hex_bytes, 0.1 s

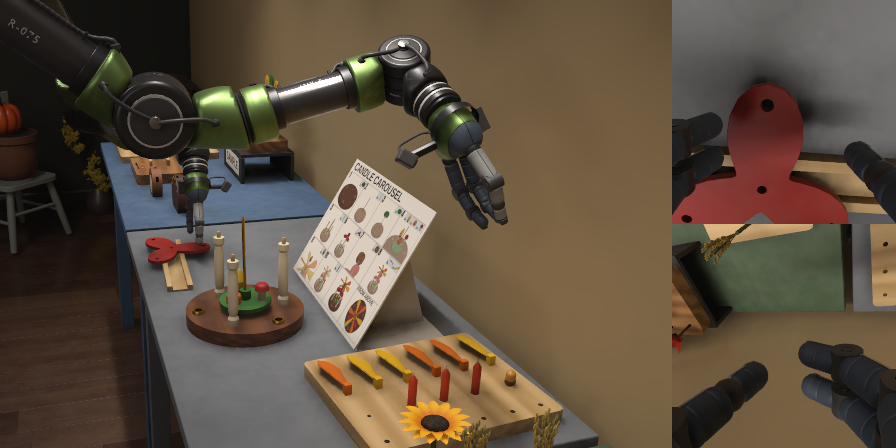R 215 298 954, 46 85 -24, -17 36 92, 19, tips 0 -19 146, 12 18 146, -12 18 147. L -317 624 1759, -1 100 -2, 28 -1 -96, 75, tips 0 47 145, 12 -46 147, -12 -45 147. Base. Camera 685, 1 32 95, 100 -3 0

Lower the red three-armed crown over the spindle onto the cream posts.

800800800800800800D888008008008008008008008008007F57F8802800800800665800800800800800800800800800800800800
